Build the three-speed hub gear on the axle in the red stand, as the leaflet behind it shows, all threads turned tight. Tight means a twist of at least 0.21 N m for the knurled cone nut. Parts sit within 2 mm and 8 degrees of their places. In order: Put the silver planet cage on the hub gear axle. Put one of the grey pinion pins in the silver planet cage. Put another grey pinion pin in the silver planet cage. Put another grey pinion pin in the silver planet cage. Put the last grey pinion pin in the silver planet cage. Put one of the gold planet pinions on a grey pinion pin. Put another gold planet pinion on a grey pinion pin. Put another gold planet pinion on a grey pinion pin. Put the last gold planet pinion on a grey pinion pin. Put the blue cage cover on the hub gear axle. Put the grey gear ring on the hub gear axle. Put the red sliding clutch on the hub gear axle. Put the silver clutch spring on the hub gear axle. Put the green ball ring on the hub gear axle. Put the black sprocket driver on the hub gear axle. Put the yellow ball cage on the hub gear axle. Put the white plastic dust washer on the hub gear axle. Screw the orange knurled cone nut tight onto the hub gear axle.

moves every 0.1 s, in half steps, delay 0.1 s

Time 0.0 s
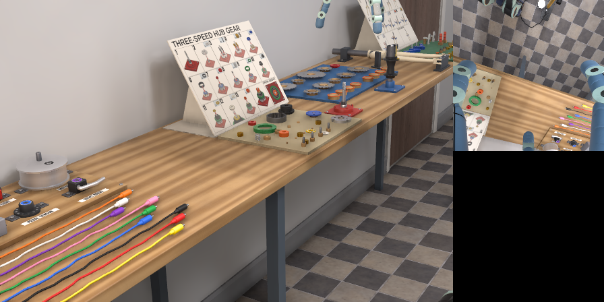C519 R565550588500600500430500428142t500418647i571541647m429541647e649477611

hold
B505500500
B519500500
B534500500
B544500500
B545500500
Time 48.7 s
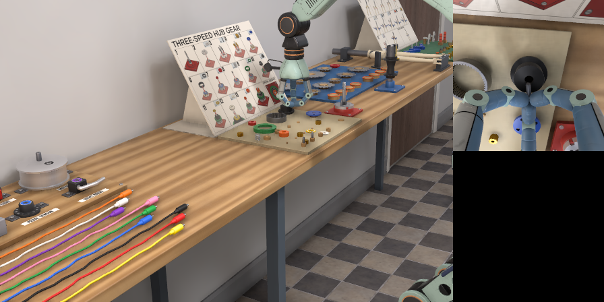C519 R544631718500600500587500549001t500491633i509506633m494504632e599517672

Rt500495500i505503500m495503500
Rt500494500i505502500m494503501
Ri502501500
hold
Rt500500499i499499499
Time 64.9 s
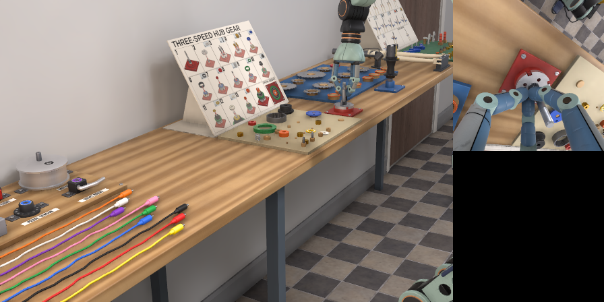C519 R586624727490597479445477420001t500491646i507504646m492504645e622506681

R499510498
R499508498
R500508500
R500508500t500510495m512495493
R500506500
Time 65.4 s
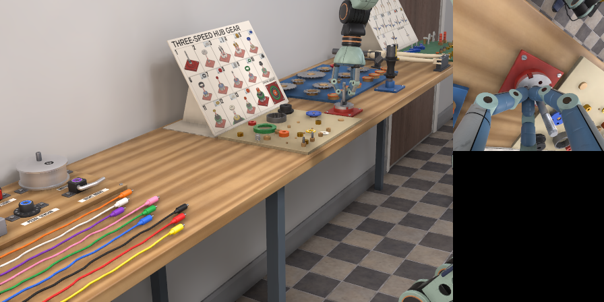C519 R586626726489597479445476420001t500491646i507504646m492504645e622507682

R500504500
hold
hold
hold
Rt500505498i493497497m506497497
Rt500499500i499500500m501500500
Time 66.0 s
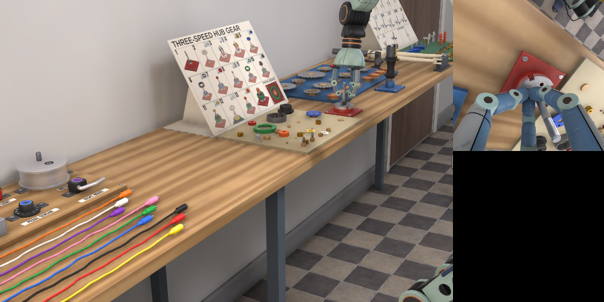C519 R586628726489597479445476420001t500492646i508504646m493504645e621507682

Rt500498500i502501500m498501500
Rt500498499
hold
Rt500499500
hold
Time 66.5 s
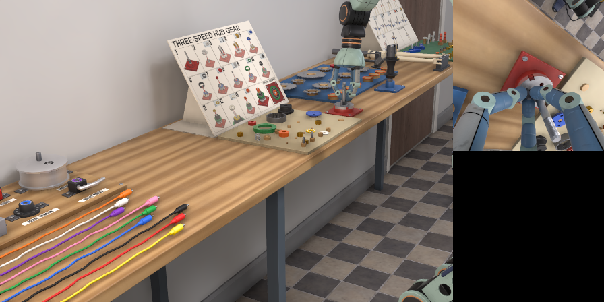C519 R586627726489597479445476420006t500489646i510505646m491505645e621507682

Rt500499500i501501500m499501500
Rt500499501m498501501
Rt500499501i502501501
Rt500499501
R501494502t500499500
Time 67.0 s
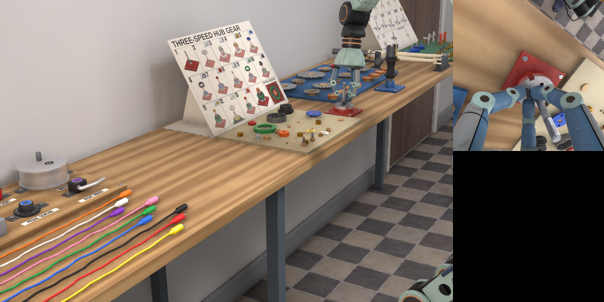C519 R586627726489597479445476420009t500487647i511506646m489506646e621507682

R503482503
R504464507
R506442513
R504434507t500497500i502502500m497502500
R498438492499502498500
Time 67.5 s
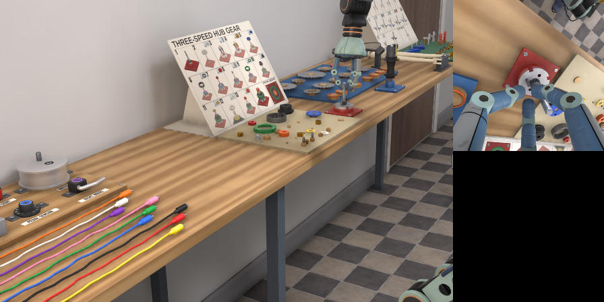C519 R586617729489597479445476420010t500486647i511506647m489506646e623504680

R485450467501510496500t500498500i502501500
R469466434502518493500
R458480408504524493500
R453490399504528491500
R450498396504530491500
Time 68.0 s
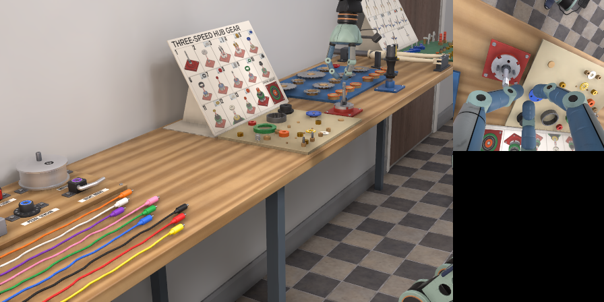C519 R579607713491598483432482429016t500484647i514508647m486508646e624493667

R451504397504530493500
R453508397506532492500
R453510397506532492500
R451512397506530492500
R451516397507532494500
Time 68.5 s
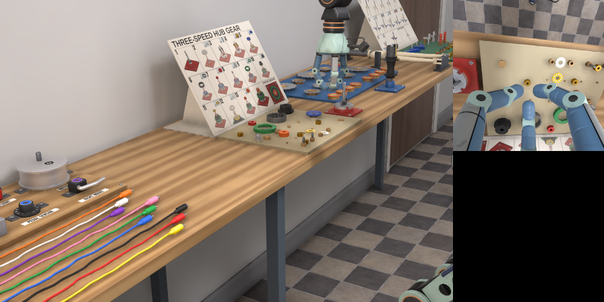C519 R564609681496600492412493453016t500484647i514508647m486508646e620487650

R451522399505532496500
R454524401505530495500
R455528407505528495500
R462530421506524498500
R473528441504516499500
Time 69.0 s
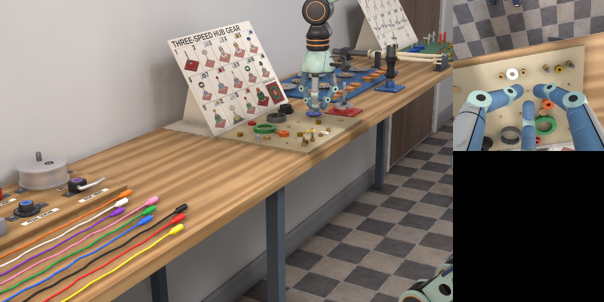C519 R553616658500600499403500476016t500484647i514508647m486508646e612489643

R485524467500508500500
R492516486
hold
R502502499
hold
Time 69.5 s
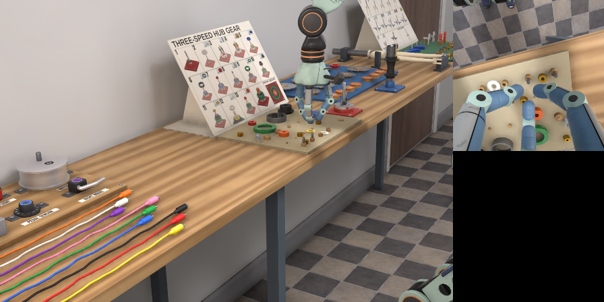C519 R549620651500600500402500481016t500484647i514508647m486508646e606492641

hold
R500516500
R500530500
R500536500
R500536500
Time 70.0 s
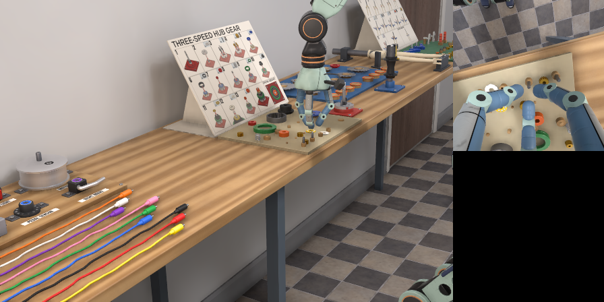C519 R550626651500600500402500481016t500484647i514508647m486508646e603494641

R500526500
R500514500
R500506500
hold
hold
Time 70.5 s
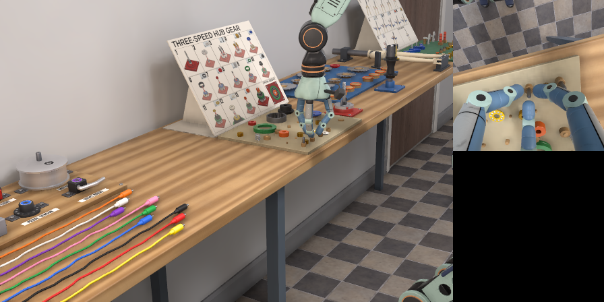C519 R550630651500600500402500481016t500484647i514508647m486508646e601496642

Rt500505500i495497500m504498500
hold
Rt500505500i495497499m504498500
Rt500505500i495497499m504497500
Rt500505500i495497500m504497500
Rt500503500i498499500m504497500
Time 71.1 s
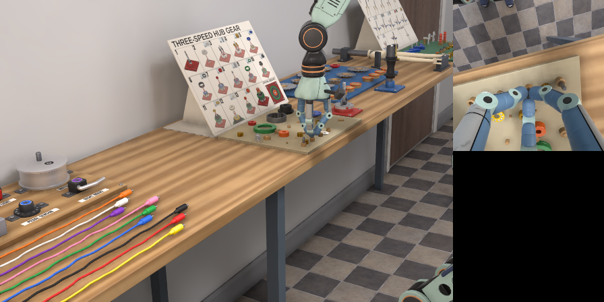C519 R550630651500600500402500481003t500490647i508504647m491506647e601496642

Rt500504498i495497497m505497497
Rt500508495i490494493m510494493
Rt500511493i486492490m513492490
hold
hold
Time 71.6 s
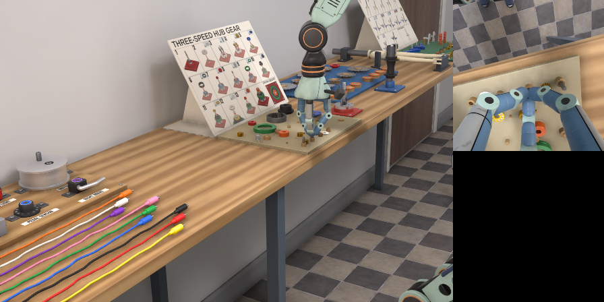C519 R550630651500600500402500481000t500492646i506503646m492505646e601496642

Rm512493492
Ri488493492
hold
R500490500
R500476500
R501456504
R505438511500502500500
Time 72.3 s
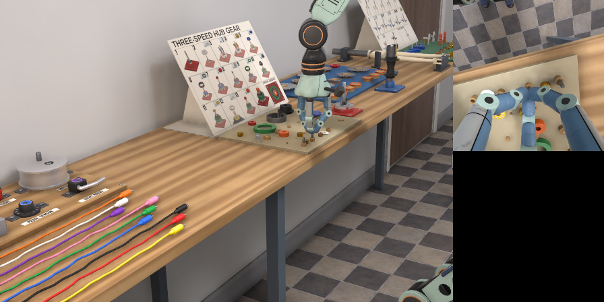C519 R550627651500600500402500481001t500492646i506504646m492505646e603495642

R517426533500510500500
R530422556499518498500
R542432576499524498500
R547444589500528500500
R549456594500530500500
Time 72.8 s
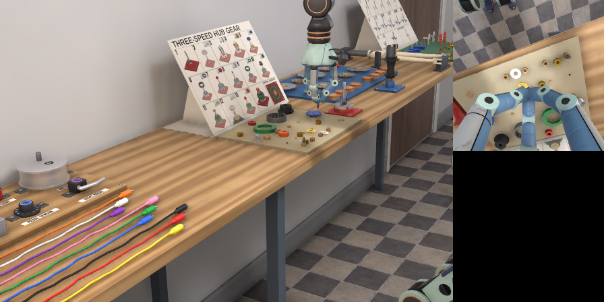C519 R556608662500600499400500493001t500492646i506504646m492505646e617486642

R550464596501532498500
R552474596501534498500
R552478598502534499500
R553484600502534499500
R552490598501534498500
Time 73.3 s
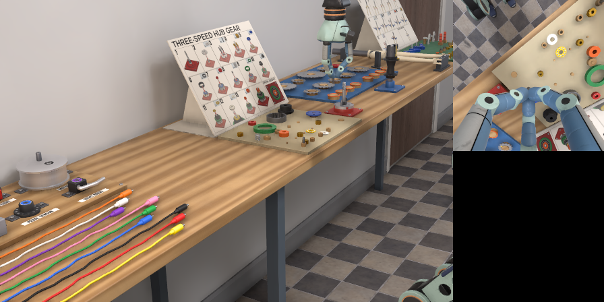C519 R570598689500600499403500525000t500492646i506504646m492505646e626483647

R551498600501534498500
R550508596502532499500
R544522585502526499500
R535536565502520499500
R519558538
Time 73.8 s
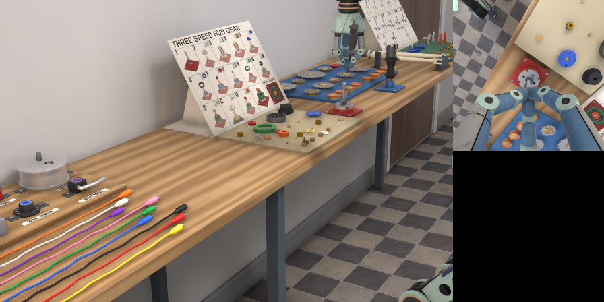C519 R584599715500600499415500552000t500492646i506504646m492505646e627487658

R506576515
R501580502
R499572498500500500500
R499552498
R500530500
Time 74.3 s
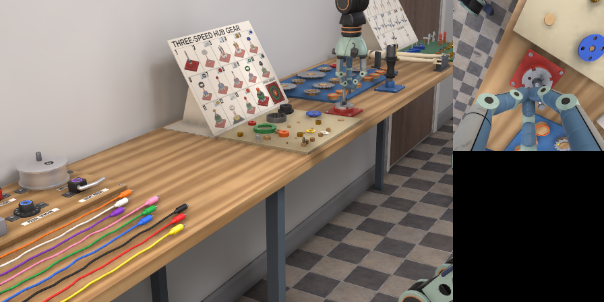C519 R587618720500600499417501556000t500492646i506504646m492505646e622495668

hold
R500502500
hold
hold
R498504501
R498510501
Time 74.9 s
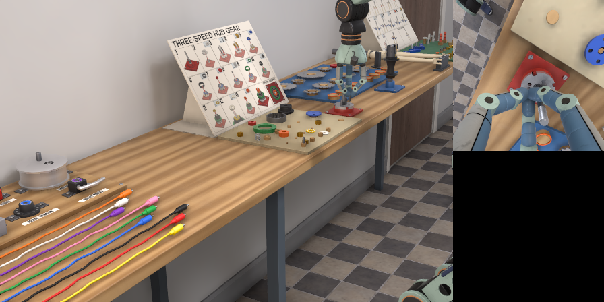C519 R587622720500600500417500556000t500492646i506504646m492505646e621497670

R498516501i487494492
R498518501
R500514500
R500510500
hold
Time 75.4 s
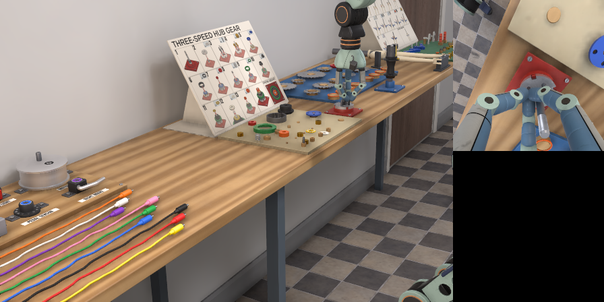C519 R587626720500600500417500556001t500492646i506504646m492505646e620499671

R500502500
hold
hold
Rt500507497i490494494m509494495
Rt500502499i497498498m503498498
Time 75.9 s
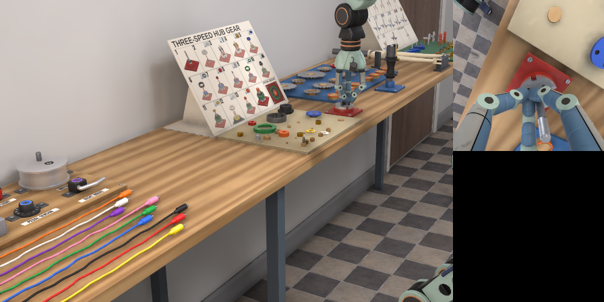C519 R587627720500600500417500556001t500492646i506504646m492505646e619499672

Rt500499500i501501500m499501500
Rt500497500i503502500m497502500
hold
hold
Rt500498500i502501500m500499500
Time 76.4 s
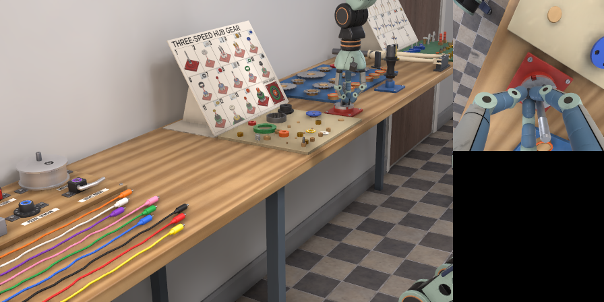C519 R587627720500600500417500556006t500489647i509505646m489507646e619499672

Rm500500501
Ri502501500
Rt500499500
hold
hold
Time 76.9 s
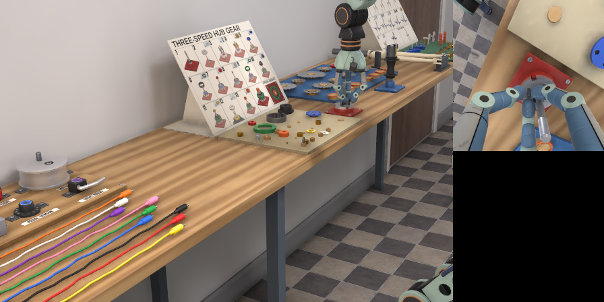C519 R587627720500600500417500556010t500487646i511507646m489507647e619499672

hold
hold
R500486500
R500468500
R500440500
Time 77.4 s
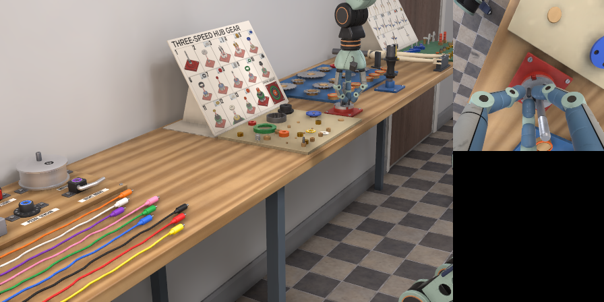C519 R587626720500600500417500556010t500487646i511507646m489507647e620498671

R499414498t500497500i502501500m497501499
R499398496
R494396487500502500500t500498500m498501500
R478418458499506498500
R459448426499512498500
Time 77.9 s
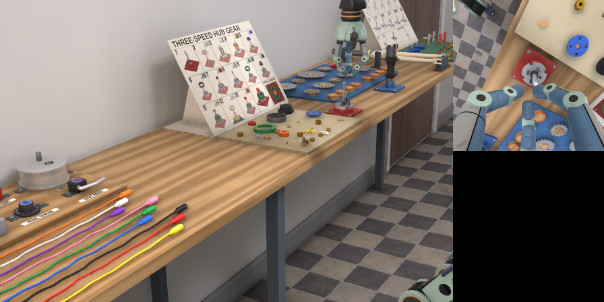C519 R585600718500600500418500557015t500484647i513508646m486508646e628487658

R446478403500518500500
R443500393498520501500
R441512392498522501500
R438522391498522501500
R441528392498522501500
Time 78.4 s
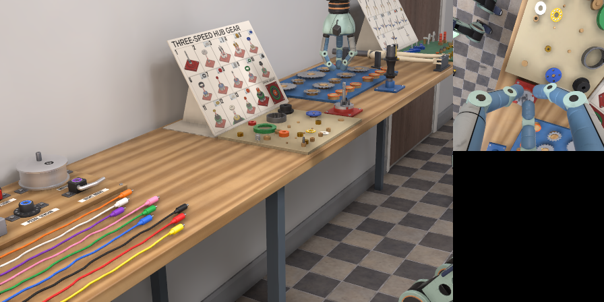C519 R572597694501600501428500569015t500484647i513508646m486508647e627483648

R441534394499522502500
R444538395499522502500
R442540396498522501500
R442546396498520501500
R443550400499520502500
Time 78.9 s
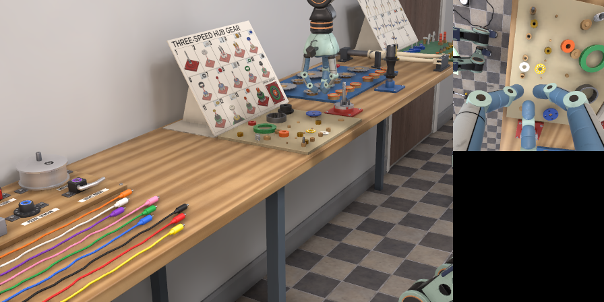C519 R556606664501600501444500583015t500484647i513508646m486508647e618485642

R451550412499516502500
R461548426498512501500
R474540453498508501500
R485528477
R493514491
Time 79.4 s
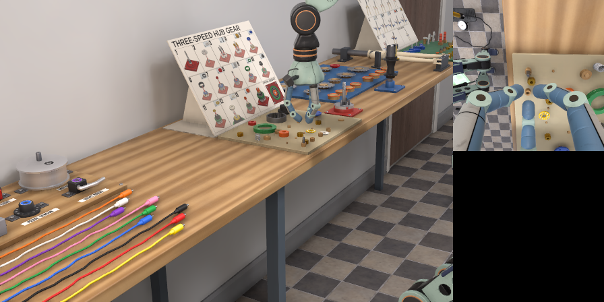C519 R544618642501600500456500590015t500484647i513508646m486508647e604493637

hold
hold
hold
R500516500
R499532498
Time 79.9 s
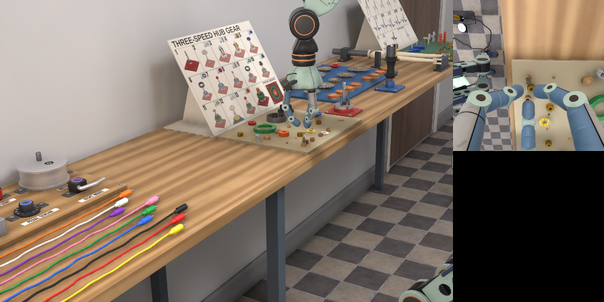C519 R543620641500600500456500590015t500484647i513508646m486508647e602494637

R499538498
R501536498
R500526500
R500514500
R500506500
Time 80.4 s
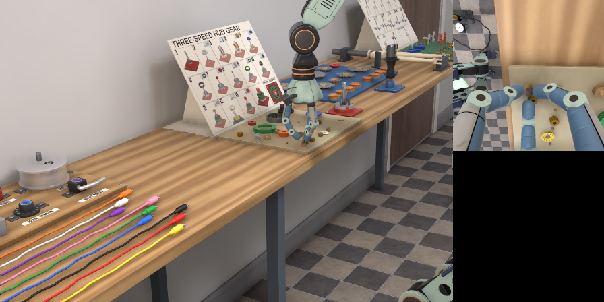C519 R543629641500600500456500590015t500484647i513508646m486508647e597498637

hold
hold
Rt500505500i497498500m505497500
hold
Rt500505500i496498500m505497500
Rt500505500i496498500m505497499
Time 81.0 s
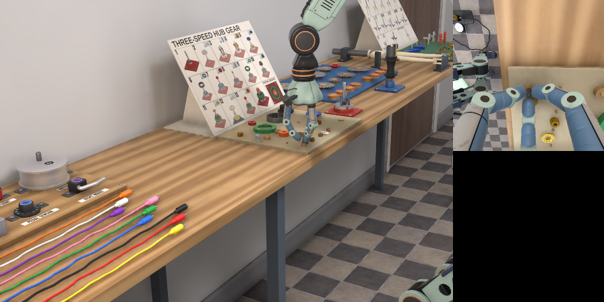C519 R543630641500600500456500590008t500488647i511506646m490506647e597498637

Rt500505500i496498500m505497500
Rt500501500i498499500m501500500
R500502500t500503498i495497497m506497497
Rt500508495i490494493m511494492
Rt500511494i487492491m514492490
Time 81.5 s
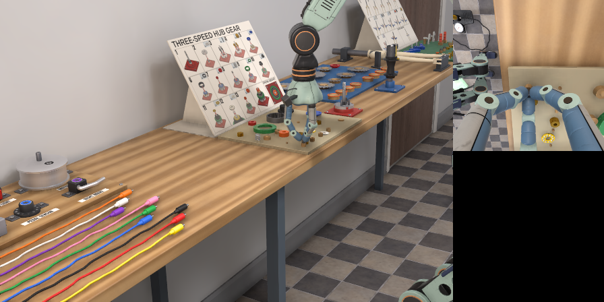C519 R543630641500600500456500590001t500491646i508505646m493504647e597498637

hold
Rm512493492
hold
hold
R500488500
R501476502
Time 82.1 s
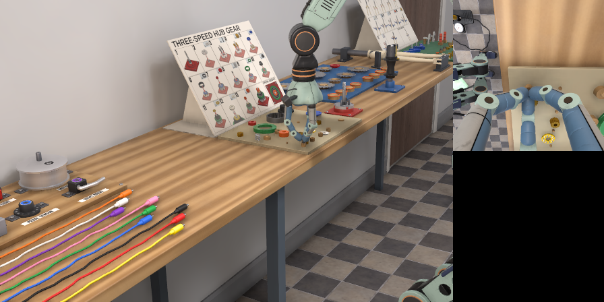C519 R543630641500600500456500590001t500492646i508505646m494503646e598498637

R501456504500502500500
R505438511
R517430537500506500500
R529430567500510500500
R537440587500514500500
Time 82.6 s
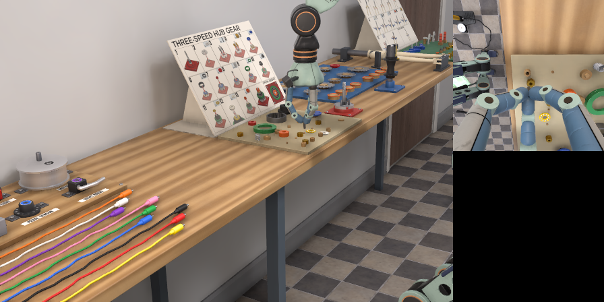C519 R545614647500600500459500591001t500492646i508505646m494503646e609489639

R542452598499518498500m512495492
R543464602499520498500
R544470606502520499500
R544478606502520499500
R547482607502520499500
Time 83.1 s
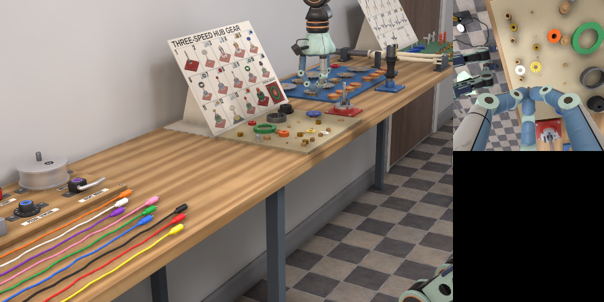C519 R557603675500600499476500597001t500492646i508505646m494504646e620485646

R545486608501520498500
R545490608501520498500
R545494610502520499500
R547498607502520499500
R545504602502520499500
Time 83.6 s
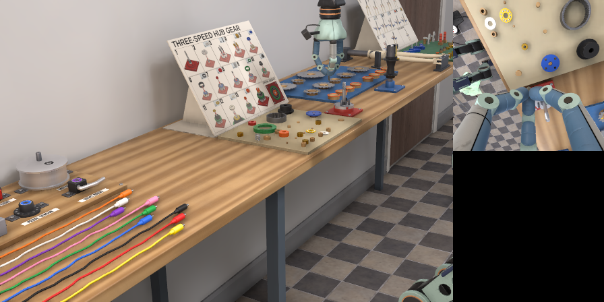C519 R569600702500600499493501600001t500492646i508505646m494504646e622487654

R541510595502518499500
R532518576502512499500
R521526554502508499500
R509544526
R502562508
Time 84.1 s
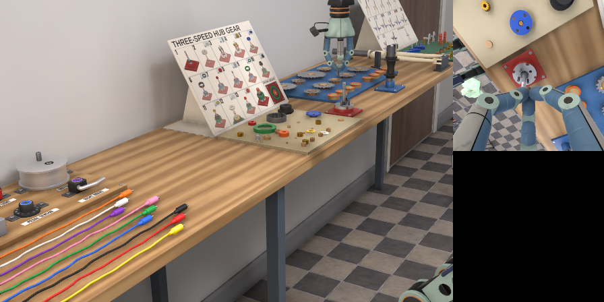C519 R579604724500600499507501600001t500492646i508505646m494504646e622493665

R500570500
R499568498
R499550498500500500500
R500532500i488492492m512494494
R500514500
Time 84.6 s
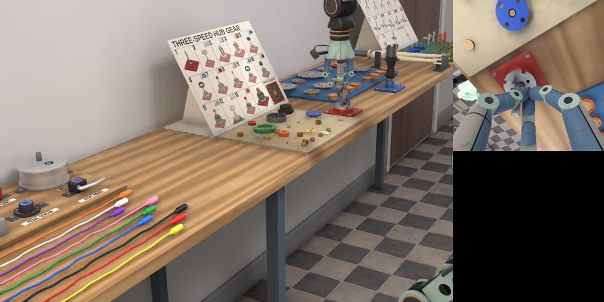C519 R579621725500600500508500600001t500492646i508505646m494504646e618500672

hold
hold
hold
R502504499
R504510499
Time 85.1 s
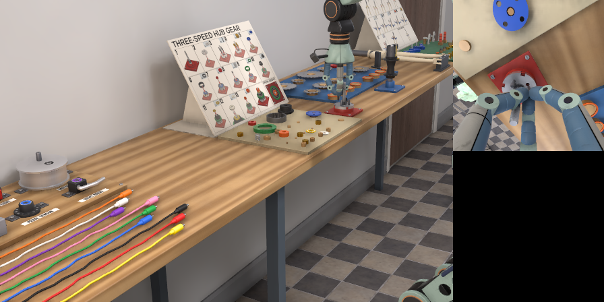C519 R579623725500600500508500600001t500492646i508505646m494504647e617501673

R502514499
R500516500
R500516500
R500512500
hold
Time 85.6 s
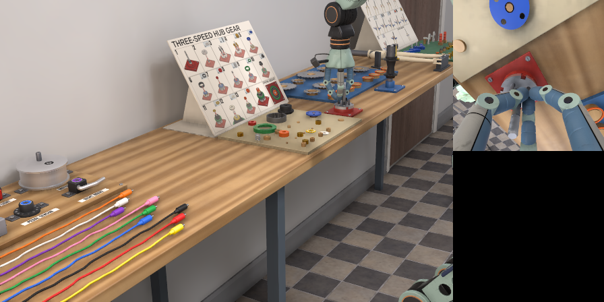C519 R580626725500600500508500600001t500492646i508505646m494504647e616503674

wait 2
Rt500505497i494496496m506497496
Rt500499500i499500500m501500500
Rt500498500i502501500m498501500
Rt500497500i503502500m497502500
hold
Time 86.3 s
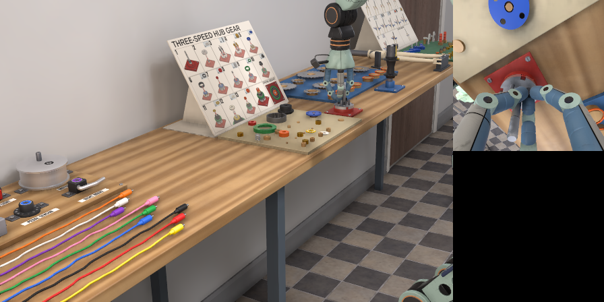C519 R580627725500600500508500600005t500490646i510506646m492505647e616503674

Rt500498500m497502500
Ri500499500
Rt500499500i500499500
Rt500499500
hold
